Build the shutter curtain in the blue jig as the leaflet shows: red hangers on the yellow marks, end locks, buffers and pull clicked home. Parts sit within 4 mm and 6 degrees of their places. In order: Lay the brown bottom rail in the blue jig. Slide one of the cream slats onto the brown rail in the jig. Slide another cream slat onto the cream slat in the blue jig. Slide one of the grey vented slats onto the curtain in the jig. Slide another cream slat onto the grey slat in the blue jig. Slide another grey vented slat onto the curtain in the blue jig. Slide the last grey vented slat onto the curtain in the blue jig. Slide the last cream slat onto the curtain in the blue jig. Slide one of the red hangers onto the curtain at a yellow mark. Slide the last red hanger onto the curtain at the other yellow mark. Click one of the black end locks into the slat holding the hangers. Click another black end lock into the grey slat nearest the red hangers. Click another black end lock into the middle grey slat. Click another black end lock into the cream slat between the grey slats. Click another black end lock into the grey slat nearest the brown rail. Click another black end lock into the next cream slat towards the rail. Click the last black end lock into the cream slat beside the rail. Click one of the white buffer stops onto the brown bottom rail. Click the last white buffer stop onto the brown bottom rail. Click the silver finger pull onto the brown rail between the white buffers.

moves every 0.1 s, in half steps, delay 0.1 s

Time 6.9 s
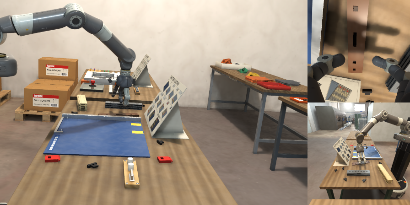C514 R461619719498600504464495593055t500460663i530625657m500538665r470625657e400500659

hold
hold
hold
hold
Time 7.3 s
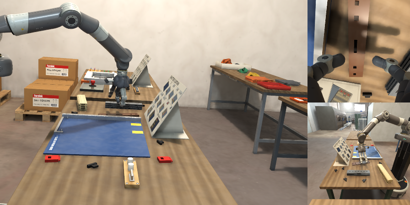C514 R459619718498600504464495593055t500460663i530625657m500538665r470625657e397500657

R498518500
R500540500
R498554500
R498556500
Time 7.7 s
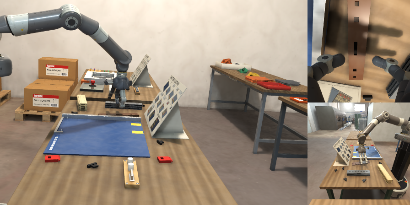C514 R459623718498600504464495593055t500460663i530625657m500538665r470625657e398503658

R498546500
R500532500
R500516498
hold
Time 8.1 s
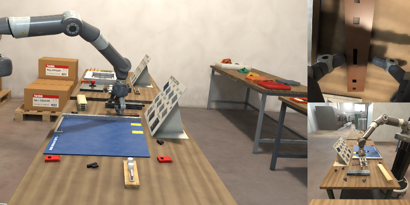C514 R458634718498600504464495593055t500460663i530625657m500538665r470625657e399510659

hold
R500498500
hold
R500504500
R500508500
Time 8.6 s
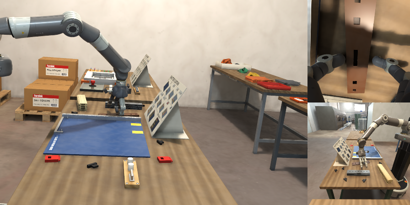C514 R458634718498600504464495593055t500460663i530625657m500538665r470625657e399510659

R500510500
R500508500
R500508500
R500508500
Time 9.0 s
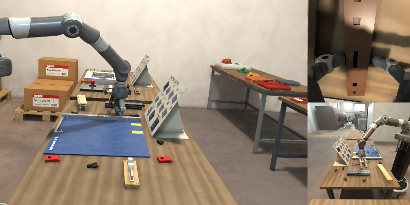C514 R458636718498600504464495593055t500460663i530625657m500538665r470625657e399511660

R500508502
R500500500
hold
hold
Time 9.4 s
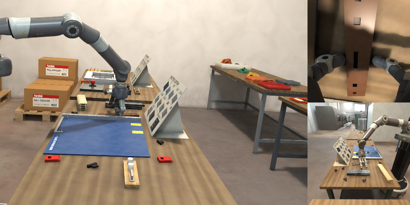C514 R458636718498600504464496593055t500460663i530625657m500538665r470625657e399511660

hold
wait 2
Rt500501499m500497496
R500502502t500511495m500489495
Rt500512495m500488496
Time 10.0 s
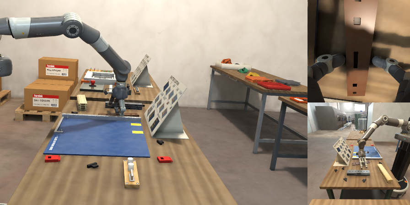C514 R458636718498600504464495593054t500460663i530625657m500537664r470625657e399511660

Rt500505498m500490498
Rt500498498m500499498
Rt500500498i500496503m500497497r500496503
Ri500493506r500493506
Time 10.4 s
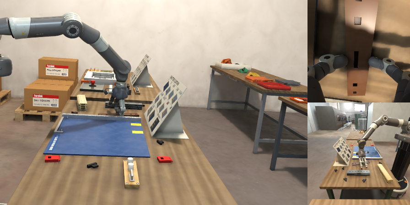C514 R458636718498600505464495593041t500465659i530625657m500530661r470625657e399511660

Rt500503499i500493506m500497499r500493506
Ri500492506m500496499r500492506
Rt500505499i500492506m500494498r500492506
Ri500492506m500493498r500492506
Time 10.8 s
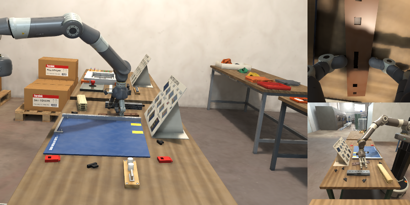C514 R458636718498600504464495593041t500465658i530617664m500530660r470617664e399512660

R500502500i500492505r500492505
Ri500492505r500492505
Ri500493504r500493504
Ri500493504r500493504
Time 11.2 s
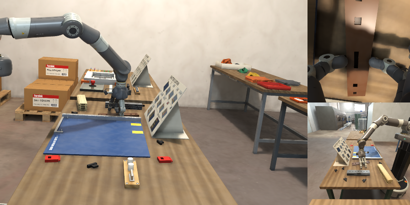C514 R458636718498600504464495593041t500466658i530606671m500530660r470606671e399512660

hold
Rt500503500i500495502r500495502
hold
Ri500496502r500496502
Ri500495502r500495502
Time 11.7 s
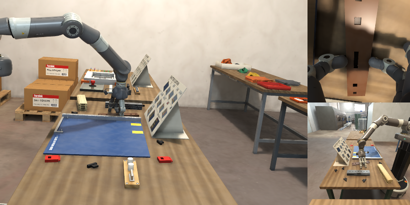C514 R458636718498600505464495593041t500466658i530599674m500530660r470599674e399512660

R500492498
R500478498
R492462490500508500500t500505499m500493497
R482448478500518500500
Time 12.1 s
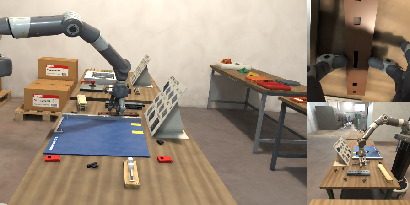C514 R458633718498600505465495593041t500465659i530595676m500529660r470595676e399510659

R466440458500534500500
R451440439500550500500
R437456421500560500500
R429476411500568502500
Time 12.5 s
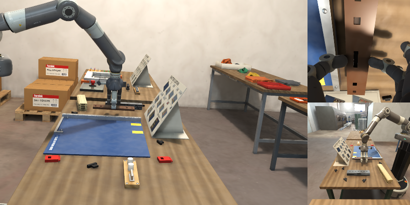C514 R449621707501600505495495600040t500466659i530595676m500529660r470595676e395491652

R427490407500574502500
R427496407498574502500
R425498409498574504500
R425498409500574502500
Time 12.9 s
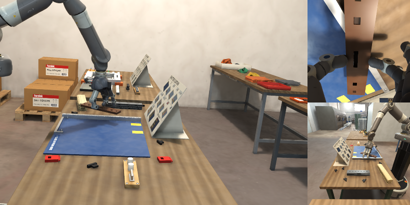C514 R433619686503600504550495587040t500466659i530595676m500529660r470595676e386472646

R425500407500572502500
R425502407498572504500
R431506413498568502500
R437510421498562502500
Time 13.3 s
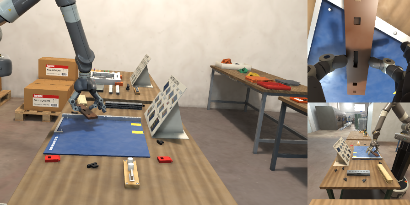C514 R416619665504600502589495545040t500466659i530595676m500529660r470595676e377462644

R451514439500550502500
R466516458500534502500
R482522476498518502500
R494530492
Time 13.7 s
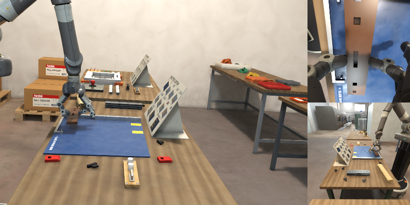C514 R407623653504600501599496513040t500466659i530595676m500529660r470595676e375459643

R500522500
R500508502
hold
hold
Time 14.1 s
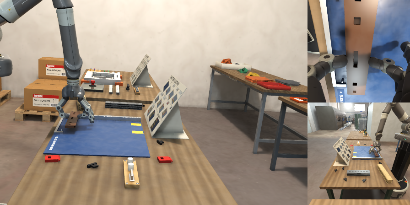C514 R406627652504600500599496512040t500466659i530595676m500529660r470595676e378463645

R484500500500500502500
R470502498498502504500
R462504498498502506500
R460508500498500506500
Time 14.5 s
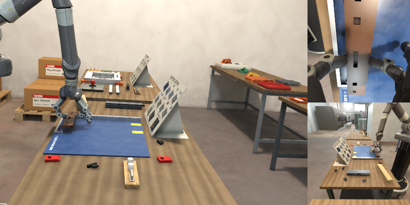C514 R402627652502600500599498511040t500466659i530595676m500529660r470595676e377462646

R476514500498500504500
R490518500
R498516502
R500510504
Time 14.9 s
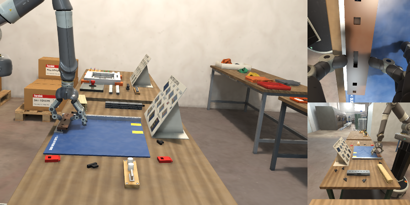C514 R397631652499600499599501511040t500466659i530595676m500529660r470595676e379464648

R500506502
R500508500
R500510500t500504498i500501500r500501500
R500510500i500504498r500504498
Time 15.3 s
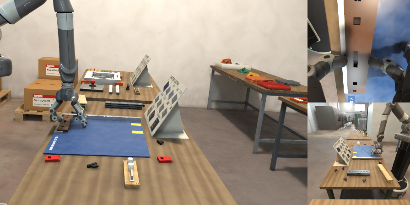C514 R397633653499600499599501511040t500466659i530595676m500529660r470595676e380466649

Ri500505498r500506497
Ri500505498
Ri500504498r500504498
hold
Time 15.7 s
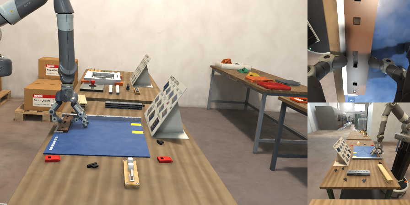C514 R397634653500600499599500511040t500465659i530602673m500529660r470601673e381467649

R500502500t500504499i500499500m500495498r500501500
Rt500501500i500499501m500498500r500499500
Rt500499500i500499501m500501500r500498501
Rt500498500m500502500
Rt500496500m500504500
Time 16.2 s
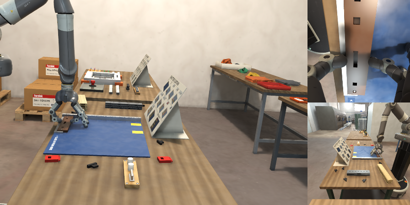C514 R397634653500600499599500511041t500465659i530603672m500529660r470602672e381467649

Rt500495502m500505501
Ri500507496m500506503r500510495
Rt500498501i500508495r500514492
Rt500500499i500518487r500519487
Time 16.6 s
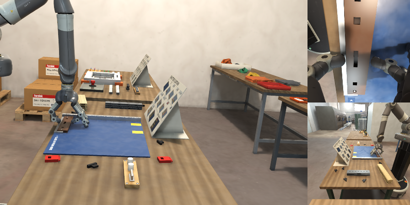C514 R397634653500600499599500511051t500461661i530607671m500535662r470608670e381467649

Rt500501499i500516488r500511491
R500498500r500508493
R500492500r500504496
R500482500t500499501i500501499r500503497
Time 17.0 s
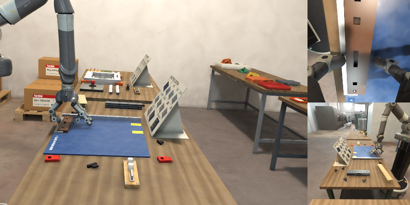C514 R397634653499600499599501511051t500462660i530624658m500536663r470622659e381467649

R500466500t500499501
R500454500i500501499
R500456500
R500464500
